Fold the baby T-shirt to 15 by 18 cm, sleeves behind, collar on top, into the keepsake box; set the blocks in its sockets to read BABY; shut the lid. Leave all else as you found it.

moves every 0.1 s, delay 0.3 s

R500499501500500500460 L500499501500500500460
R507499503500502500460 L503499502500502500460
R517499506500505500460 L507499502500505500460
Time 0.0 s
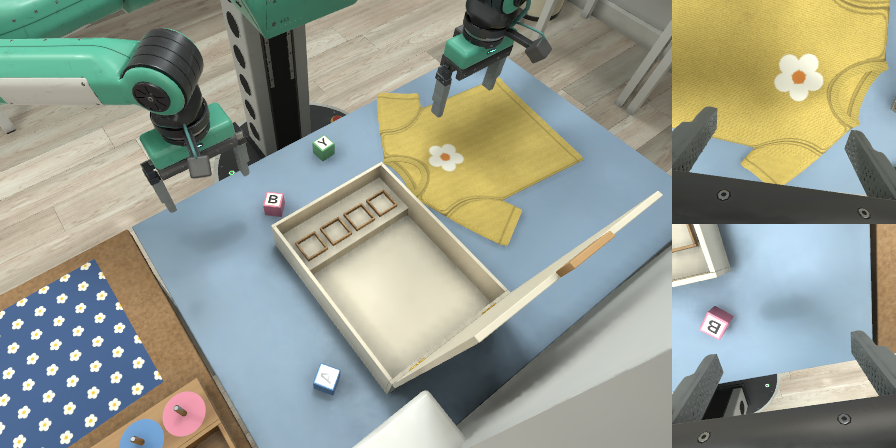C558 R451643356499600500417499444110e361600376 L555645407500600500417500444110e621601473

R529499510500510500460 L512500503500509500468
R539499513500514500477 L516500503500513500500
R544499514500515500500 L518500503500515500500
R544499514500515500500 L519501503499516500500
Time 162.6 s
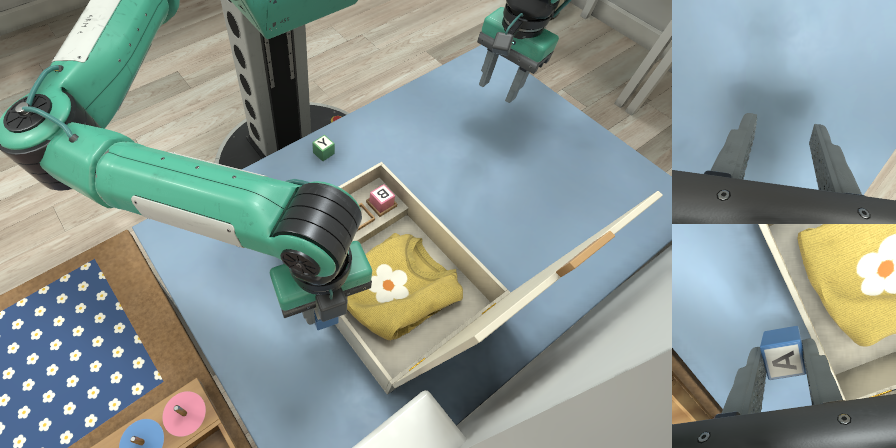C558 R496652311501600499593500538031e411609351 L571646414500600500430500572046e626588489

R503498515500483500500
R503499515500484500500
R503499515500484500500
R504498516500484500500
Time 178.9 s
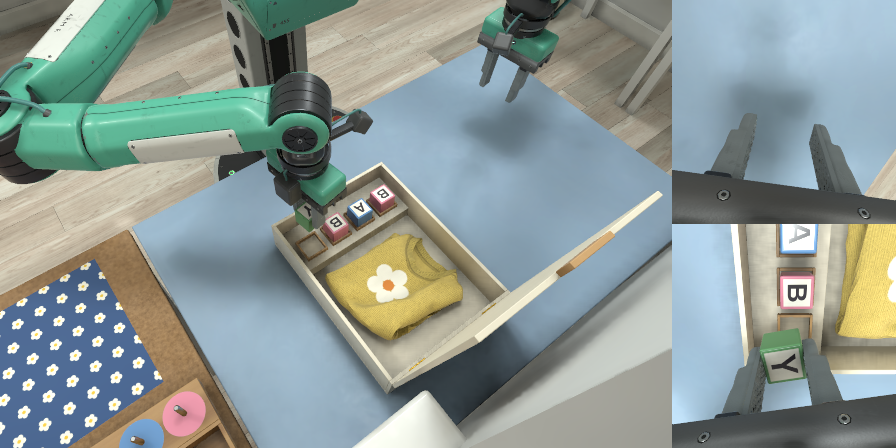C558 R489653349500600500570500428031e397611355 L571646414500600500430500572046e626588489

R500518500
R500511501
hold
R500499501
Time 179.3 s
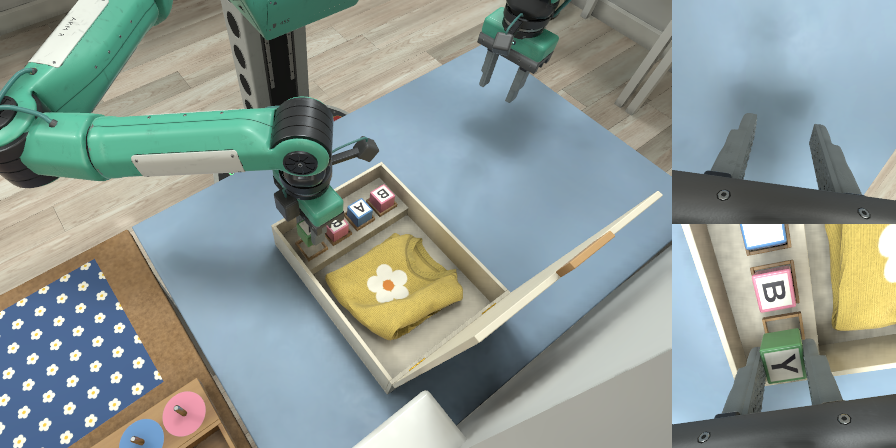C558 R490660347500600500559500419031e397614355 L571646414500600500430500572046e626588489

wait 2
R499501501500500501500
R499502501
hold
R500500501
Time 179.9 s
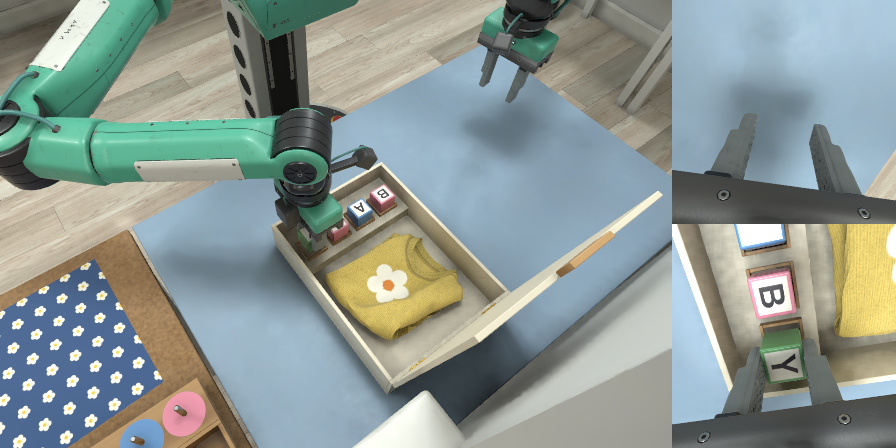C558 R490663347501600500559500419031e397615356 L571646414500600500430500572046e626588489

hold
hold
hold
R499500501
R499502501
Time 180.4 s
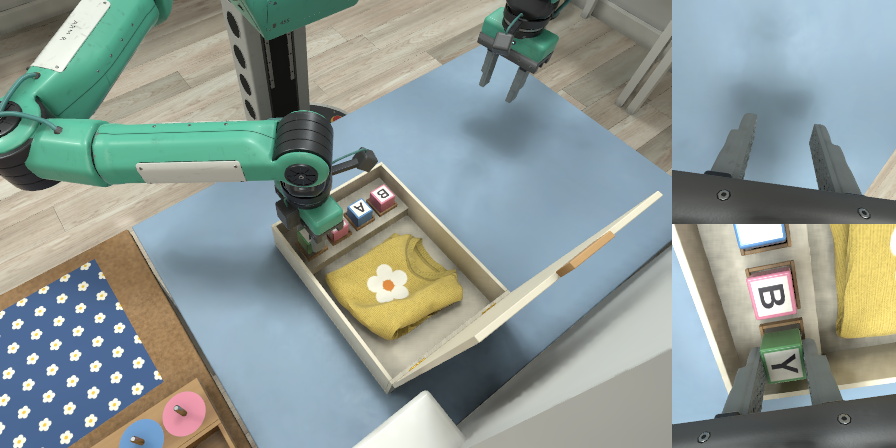C558 R490664347500600500559500419031e397615356 L571646414500600500430500572046e626588489

R500503501
R500503501
R500503501
R500502500
R500502500
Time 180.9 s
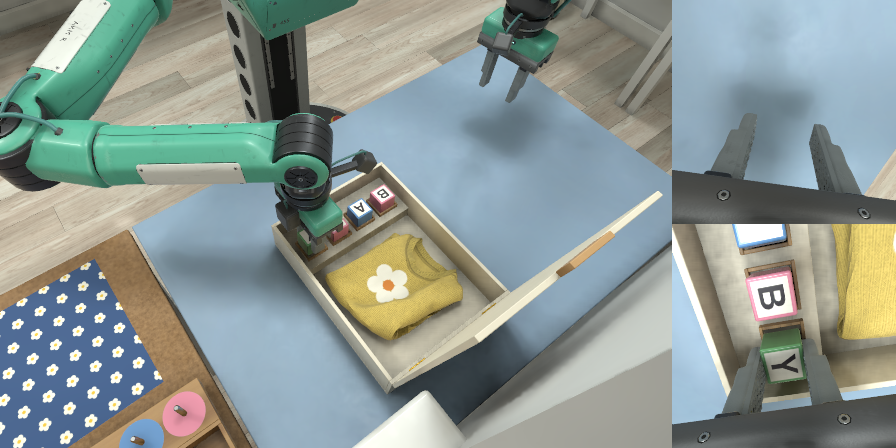C558 R490665347500600500559500419031e397616356 L571646414500600500430500572046e626588489

R500503501
R500503501
R500502501
R499501501
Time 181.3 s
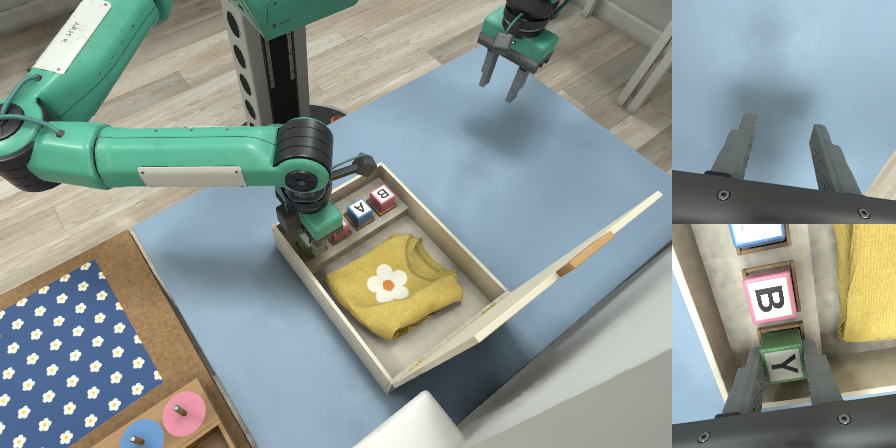C558 R490667347500600500559500419031e397616356 L571646414500600500430500572046e626588489

R500499501
hold
hold
hold
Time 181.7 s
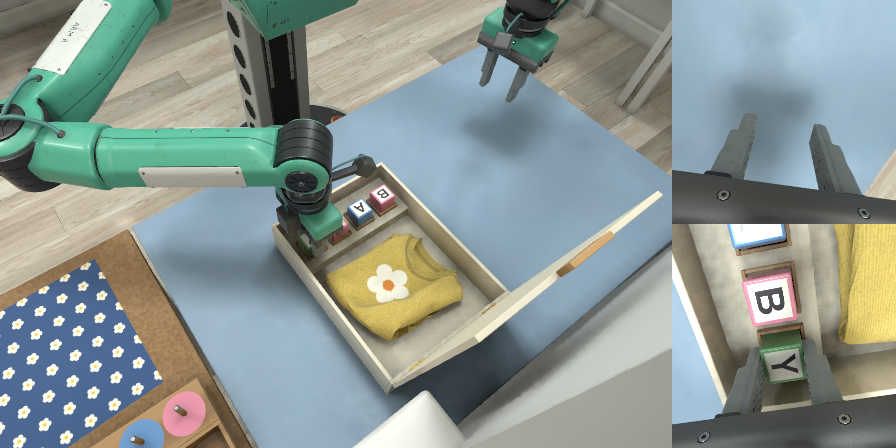C558 R490668347500600500559500419031e397617356 L571646414500600500430500572046e626588489

hold
hold
R499499501499500500515
hold
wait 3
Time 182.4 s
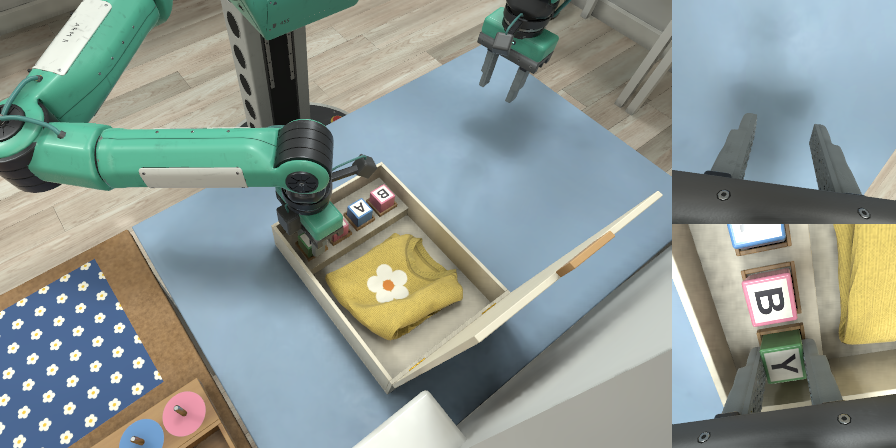C558 R490668347500600500559500419035e397617356 L571646414500600500430500572046e626588489

hold
R500497501 L500497501
R500491501e502493500 L500492501e500493499
R500484501e502485500 L500484501e500485499
R500477501e501478499 L499477501e500479499
R499474501e502478499 L499474502e499478499
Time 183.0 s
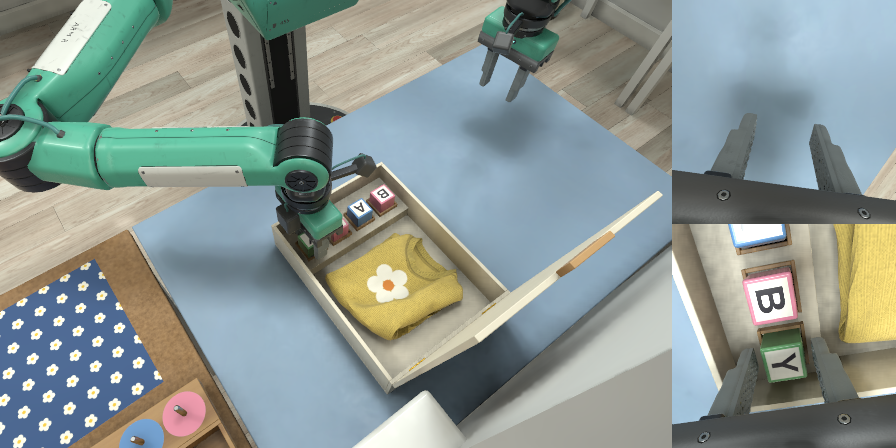C558 R490667347500600499559500419046e397617356 L571645413500600500430500572046e626588489

R500474501e502480499 L500474501e499479499
R500480501e502483499 L500480501e500483499
R500482501e502484500 L500483501e500484499
R500481501e502482500 L500481501e500482499
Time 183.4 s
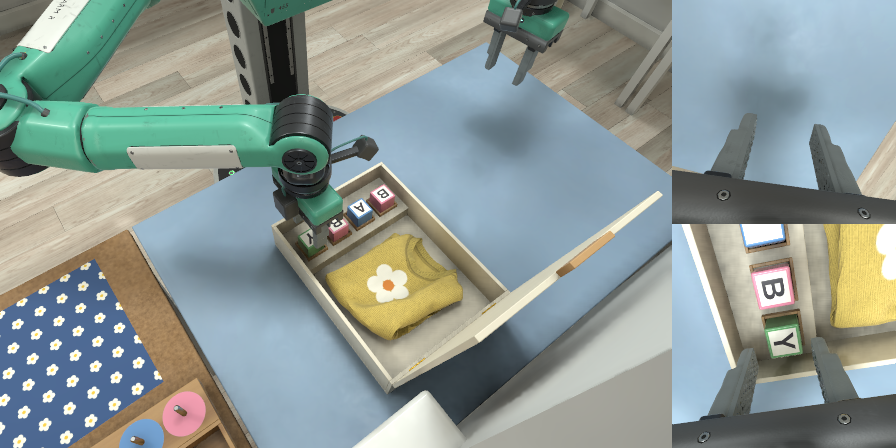C558 R489658347500600499559500419046e397608356 L571636414500600500430500572046e626579489

R500479501e502480500 L500478501e500480499
R500479501e501479500 L499479501e500480499
R500483501e501480500 L499484501e500482498
R500490501e501488500 L500491501e500489499
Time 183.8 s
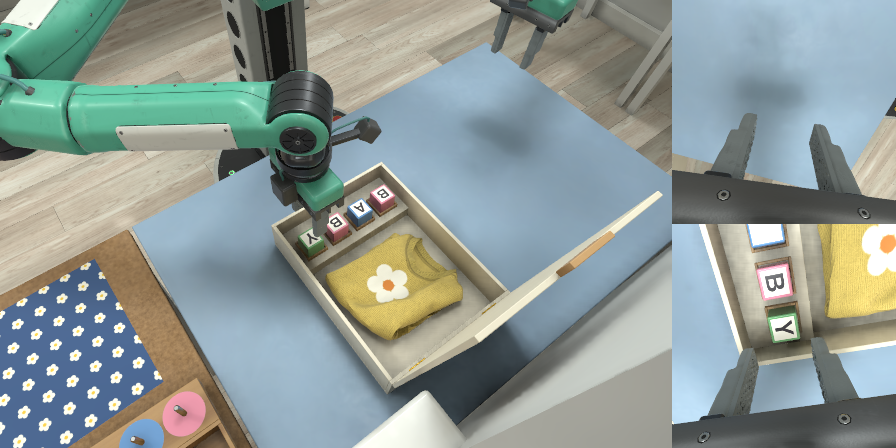C558 R490648347500600499559500419046e397600356 L571626413500600500430500572046e626571489

hold
hold
hold
hold
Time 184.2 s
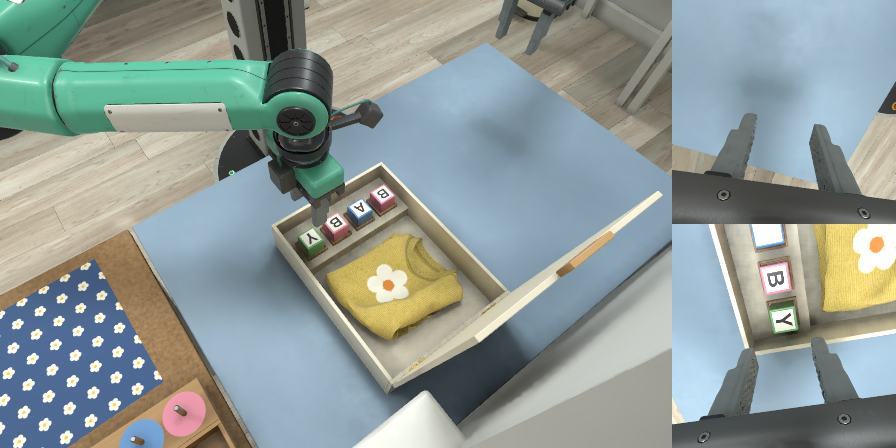C558 R490643347500600499559500419046e397592356 L571621414500600500430500572046e626563489

R500497501500500500495
R502489499499500499500
R505479497498500498495
R508468495497501498500
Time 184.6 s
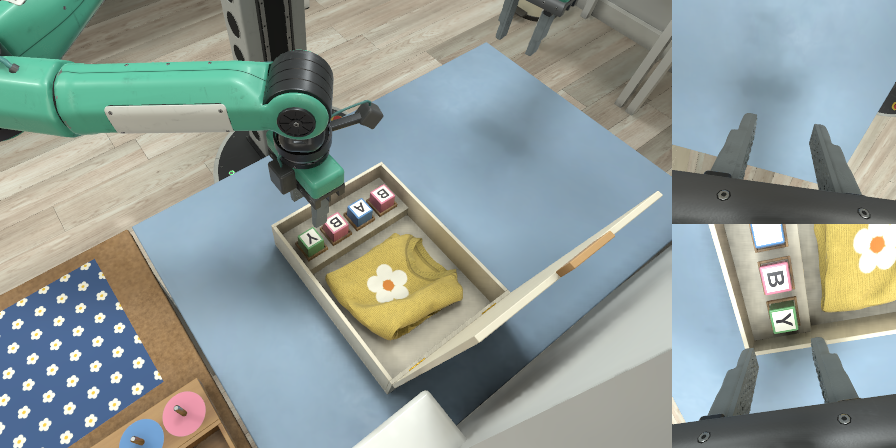C558 R490643347500600499559500419044e397592356 L571621413500600500430500572046e626563489

R511459493497501498495
R513457492496500497500
R515458491496500497500
R516460489496500497500
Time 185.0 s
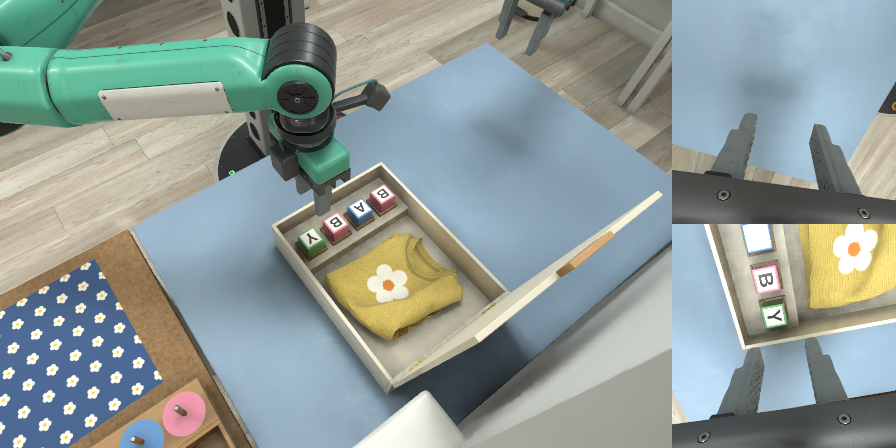C558 R492632344502600496558496419031e398589355 L571621413500600500430500572046e626563489

R517460488496500497500
R517463488496500497500e518483495
R518463487496500497500
R519462486495500496500
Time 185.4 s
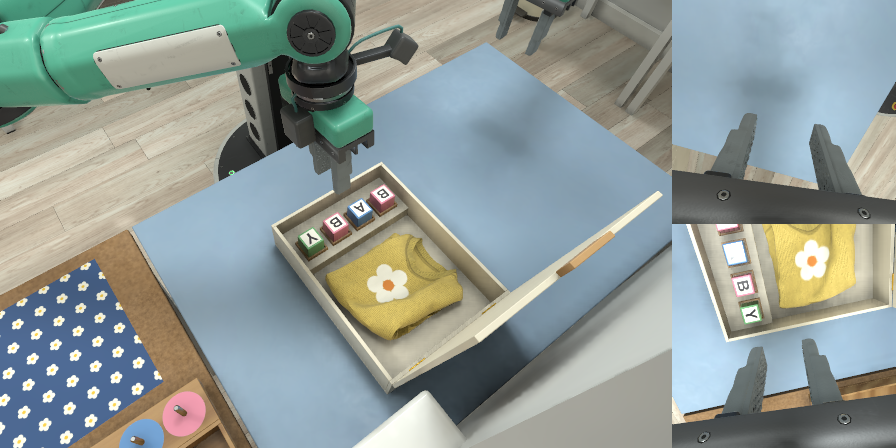C558 R499614339507599490558488419031e404583353 L571621413500600500430500572046e626563489

R521462485494500496500
R522461483494500496500
R524461481493500495500
R526463480493500495500
